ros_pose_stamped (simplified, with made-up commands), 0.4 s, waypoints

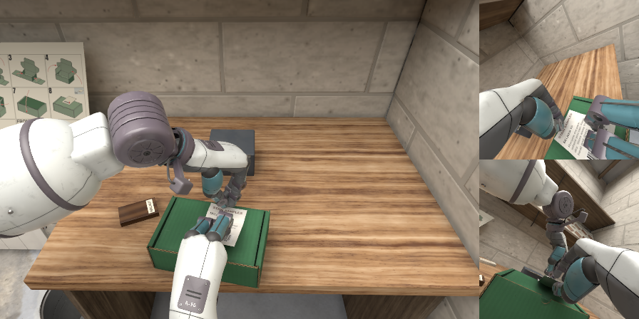R 531 -39 930, 85 6 -53, 53 -5 84, 10, tips 21 43 152, 30 73 154, 5 74 154. L 635 -33 914, 4 -3 -100, -80 60 -5, 0, tips 19 -52 152, 26 -64 154, 6 -61 153. Base. Camera 236 -166 1379, 73 20 -65, 25 -97 -1
right_pose: {position: {x: 0.5306, y: -0.0391, z: 0.9296}, orientation: {x: 0.624, y: 0.613, z: 0.370, w: 0.313}}
right_gripper: {position: 0.0098}
right_thumb: {thumb_x: 0.0214, thumb_y: 0.0434, thumb_z: 0.1519}
right_index: {index_x: 0.0301, index_y: 0.0728, index_z: 0.1536}
right_middle: {middle_x: 0.0053, middle_y: 0.0744, middle_z: 0.1537}
left_pose: {position: {x: 0.6346, y: -0.0328, z: 0.9144}, orientation: {x: -0.445, y: 0.895, z: -0.024, w: 0.010}}
left_gripper: {position: 0.0000}
left_thumb: {thumb_x: 0.0190, thumb_y: -0.0518, thumb_z: 0.1517}
left_index: {index_x: 0.0257, index_y: -0.0637, index_z: 0.1541}
left_middle: {middle_x: 0.0065, middle_y: -0.0609, middle_z: 0.1529}
base: {forward: 0.0000, left: 0.0000, turn_left: 0.000}

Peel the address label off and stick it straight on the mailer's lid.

right_pose: {position: {x: 0.5259, y: -0.0388, z: 0.9306}, orientation: {x: 0.624, y: 0.611, z: 0.374, w: 0.313}}
right_gripper: {position: 0.0041}
right_thumb: {thumb_x: 0.0214, thumb_y: 0.0489, thumb_z: 0.1507}
right_index: {index_x: 0.0301, index_y: 0.0727, index_z: 0.1536}
right_middle: {middle_x: 0.0053, middle_y: 0.0750, middle_z: 0.1529}
left_pose: {position: {x: 0.6356, y: -0.0311, z: 0.9085}, orientation: {x: -0.444, y: 0.896, z: -0.023, w: 0.011}}
left_gripper: {position: 0.0002}
left_thumb: {thumb_x: 0.0248, thumb_y: -0.0757, thumb_z: 0.1414}
left_index: {index_x: 0.0283, index_y: -0.0460, index_z: 0.1464}
left_middle: {middle_x: 0.0068, middle_y: -0.0549, middle_z: 0.1497}
base: {forward: 0.0000, left: 0.0002, turn_left: 0.000}
